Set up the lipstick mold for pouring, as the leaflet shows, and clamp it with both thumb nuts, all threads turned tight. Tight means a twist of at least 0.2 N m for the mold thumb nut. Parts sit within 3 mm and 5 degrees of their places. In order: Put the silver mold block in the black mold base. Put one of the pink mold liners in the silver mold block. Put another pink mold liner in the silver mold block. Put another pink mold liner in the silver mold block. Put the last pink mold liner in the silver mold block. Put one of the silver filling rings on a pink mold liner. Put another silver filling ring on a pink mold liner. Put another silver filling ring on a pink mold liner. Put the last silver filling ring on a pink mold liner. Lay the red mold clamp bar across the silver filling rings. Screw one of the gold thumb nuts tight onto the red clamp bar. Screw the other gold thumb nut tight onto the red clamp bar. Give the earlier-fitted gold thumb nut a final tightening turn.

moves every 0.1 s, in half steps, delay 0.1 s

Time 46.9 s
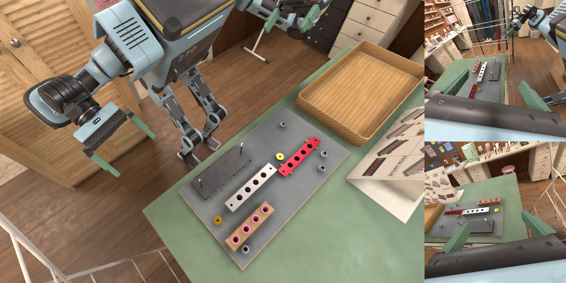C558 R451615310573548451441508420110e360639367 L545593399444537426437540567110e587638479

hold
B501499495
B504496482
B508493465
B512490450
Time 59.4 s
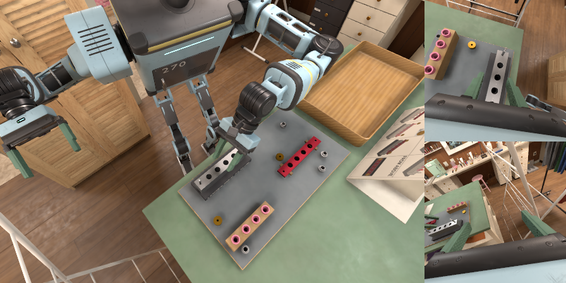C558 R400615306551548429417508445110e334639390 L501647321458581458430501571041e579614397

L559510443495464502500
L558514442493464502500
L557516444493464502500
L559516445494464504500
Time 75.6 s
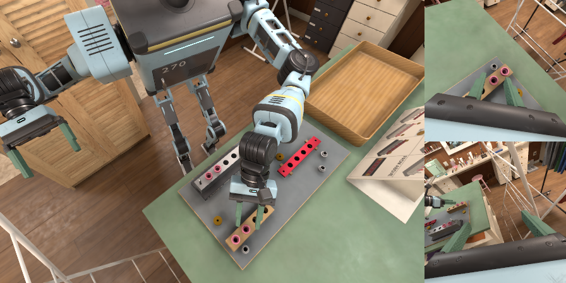C558 R400615306551548429417508445110e334639390 L517654278490575434401500515040e559616382

hold
hold
hold
L498510493
L498522489500498500500
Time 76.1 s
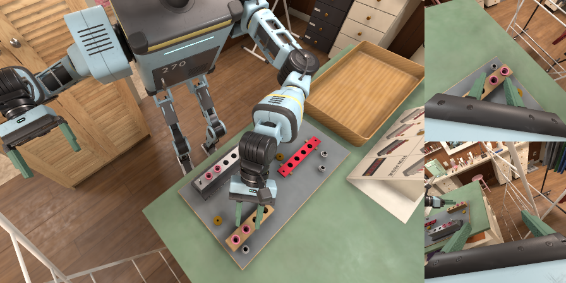C558 R400615306551548429417508445110e334639390 L517654278490574434401500515040e559616382

L498530489
L497532490
L500526494
L499516497
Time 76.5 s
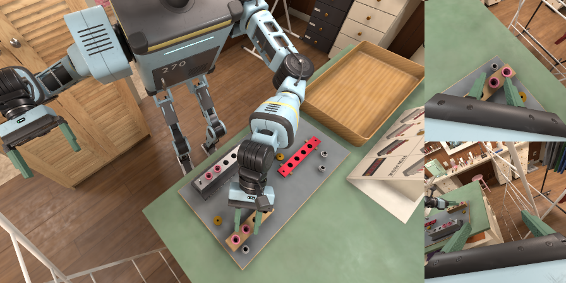C558 R400615306551548429417508445110e334639390 L516660276491575434401500514040e556619381

L500508500
hold
hold
L500500500499500502460
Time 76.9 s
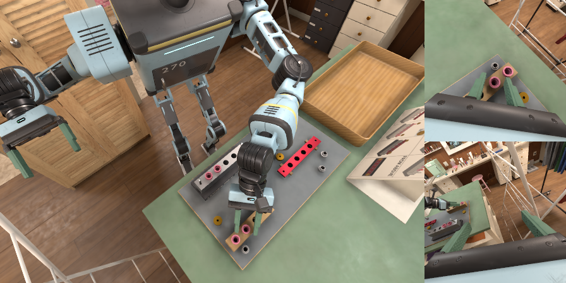C558 R400615306551548429417508445110e334639390 L516662275491574434401500514040e555620381

hold
L500500500500500500500
hold
L500496500
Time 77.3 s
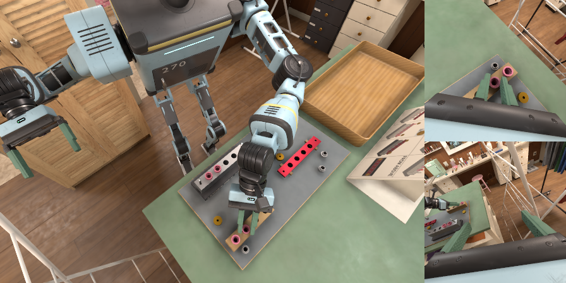C558 R400615306551548429417508445110e334639390 L516662275490574434401499514022e556620381

L500478500
L499456502
L496432516
L491420535500502500500
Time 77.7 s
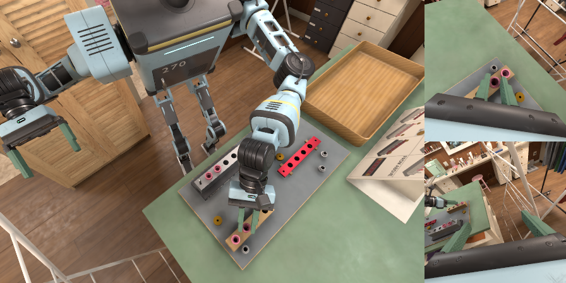C558 R400615306551548429417508445110e334639390 L516656276491574434401500514022e556618381

L479444567500504500500
L473478595502504501500e560492535
L471496607502506501500e560498539
L472498609500506500500e554500539
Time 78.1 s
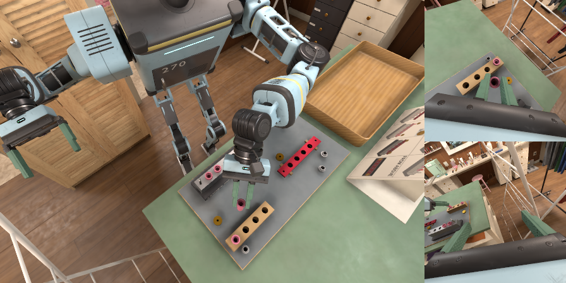C558 R400615306551548429417508445110e334639390 L511645295488574434401500517022e569613388

L471498609502506501500e544502536
L471500607502506501500e537504533
L473500597502506501500e530506528
L478502583502504501500e522504521
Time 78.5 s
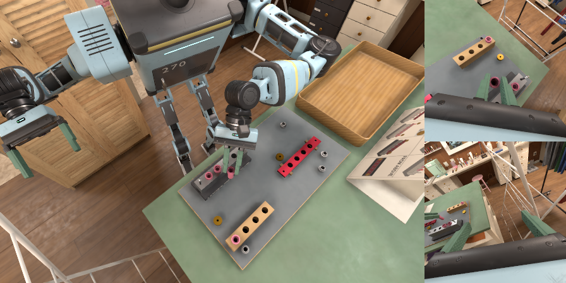C558 R400615306551548429417508445110e334639390 L506645315486574434402500521022e576613394

L484508554
L492514527
L497512509500502500500
hold
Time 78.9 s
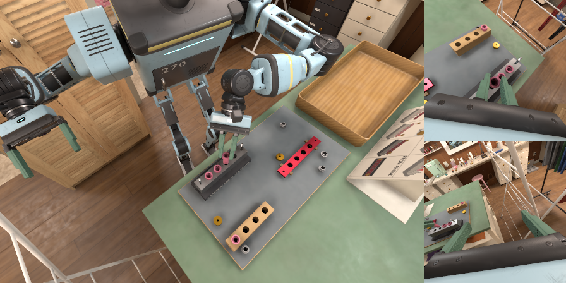C558 R400615306551548429417508445110e334639390 L503646325485574435402499522022e580615397

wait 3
L500500500
hold
hold
L500500500504500500500
L500502500507500498500
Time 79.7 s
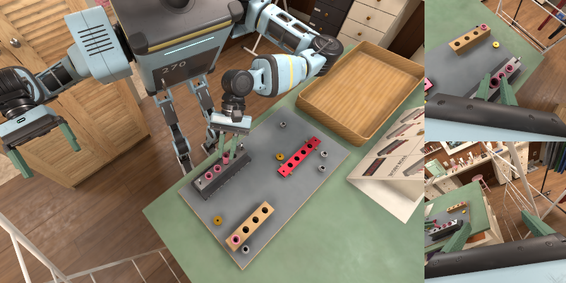C558 R400615306551548429417508445110e334639390 L503647325484575435403499523022e580615397

L500502500507500498500
L499502502507500498500
L499502502507500498500
L500504500507500498500
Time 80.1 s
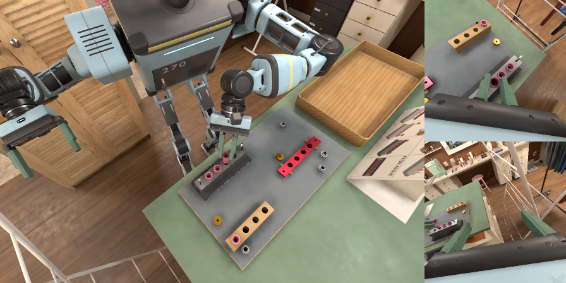C558 R400615306551548429417508445110e334639390 L503647326485578439403499523022e579614396

L500506500
L500508500503500499500
L500512500
L500512500
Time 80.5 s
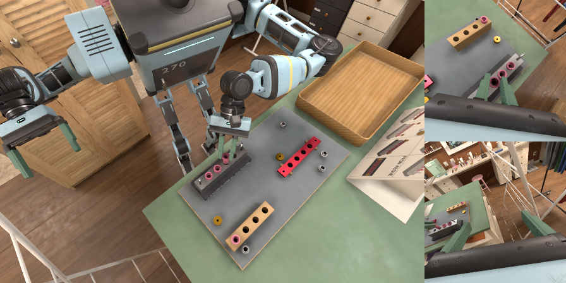C558 R400615306551548429417508445110e334639390 L503649326486580442403500523022e578614395

L500508500
hold
hold
hold
L500512500
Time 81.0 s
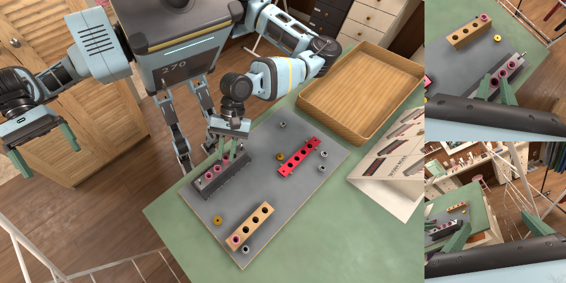C558 R400615306551548429417508445110e334639390 L503650326486580441403500523022e578615395

L500524500
L500530500
L500526500
L500520500
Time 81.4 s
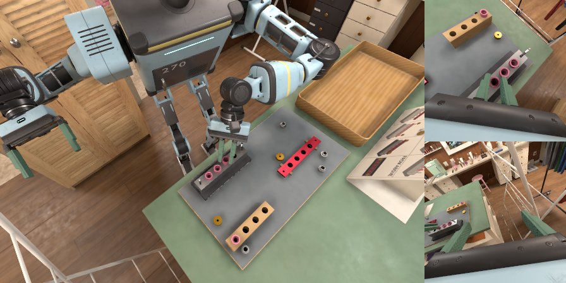C558 R400615306551548429417508445110e334639390 L503655326486580441403500523022e578617396

L500512500500500500511
L500506500
hold
hold
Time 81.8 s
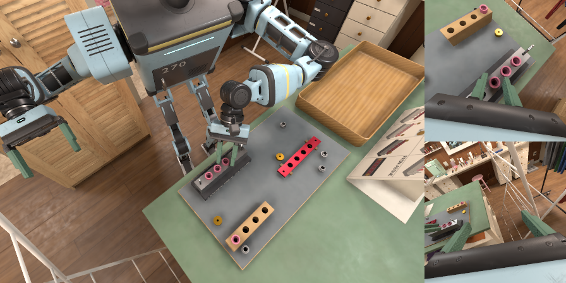C558 R400615306551548429417508445110e334639390 L503657326486580442403500523033e578619396

L500496500
L500480500
L500462494500500500507e500472494
L504458465498498499500e492470486
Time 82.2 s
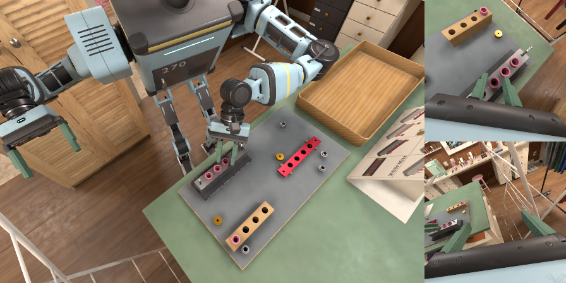C558 R400615306551548429417508445110e334639390 L503654325486580441403499523039e578618396

L508466433497496501500e479476477
L510484410497496501500
L512502400496496500500
L513512396494496500500
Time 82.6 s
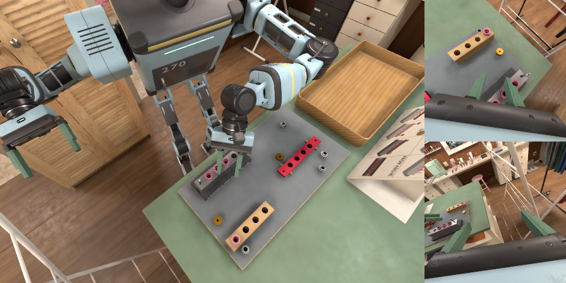C558 R400615306551548429417507445110e334639390 L505649310487579440402499520040e574613391

L513514396494496500500
L512514393494494500500
L511514395494494500500
L511514406496496500500
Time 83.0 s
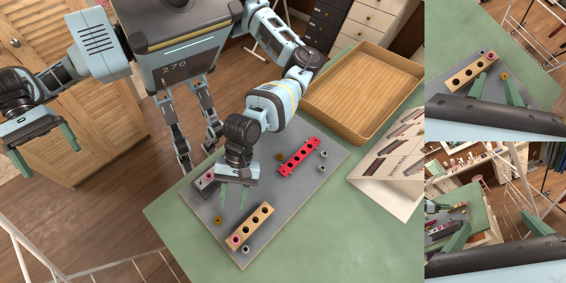C558 R400615306551548429417507445110e334639390 L507652287489577437401500517040e562615384

L510512421496496500500
L507508445496498500500
L503504469
L501502485
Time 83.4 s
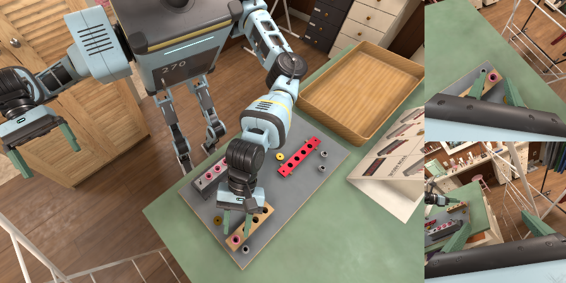C558 R400615306551548429417507445110e334639390 L509654272490575435401500515040e548615377

L500500496498498499500
hold
hold
hold
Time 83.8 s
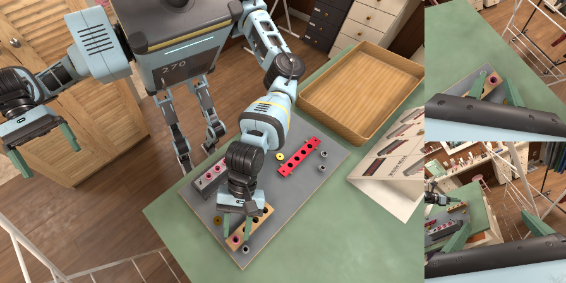C558 R400615306551548429417508445110e334639390 L509654271491575434401500514040e548615377

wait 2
L500510494
L500522487500502500500
L499532487
L497532490
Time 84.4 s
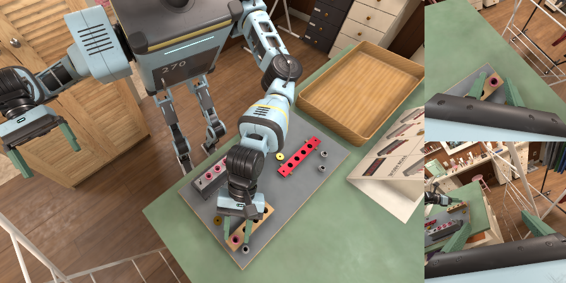C558 R400615306551548429417508445110e334639390 L509657270490575434401500515040e546616377

L498526495499500502500
L501518498
hold
hold
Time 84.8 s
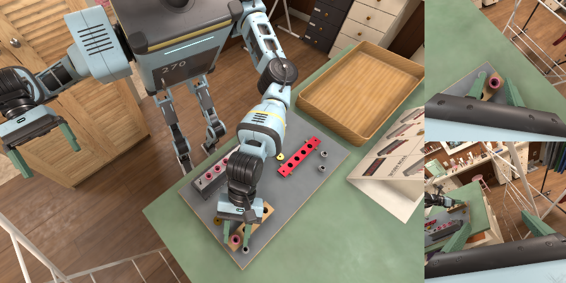C558 R400615306551548429417508445110e334639390 L509662269490574434401499515040e543619376

L500500500500500500460
hold
hold
hold
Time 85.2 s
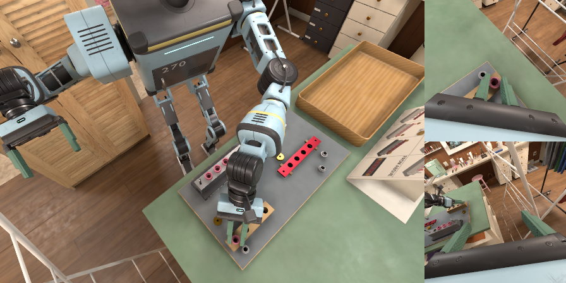C558 R400615306551548429417508445110e334639390 L509662269490574434401499515022e543619376

L500496500
L500478500
L499454502
L501428515500504500500
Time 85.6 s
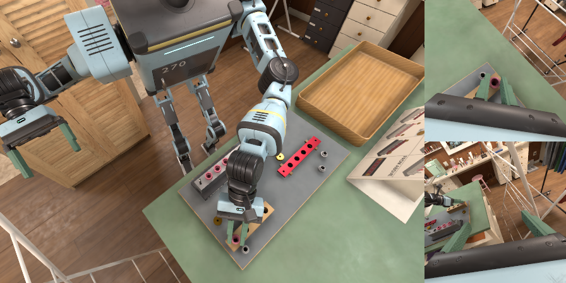C558 R400615306551548429417508445110e334639390 L509659269490574434401499515022e544618376

L500420534500508500500
L500440564500514500500
L501474590502518501500e593492543
L502490605502522501500
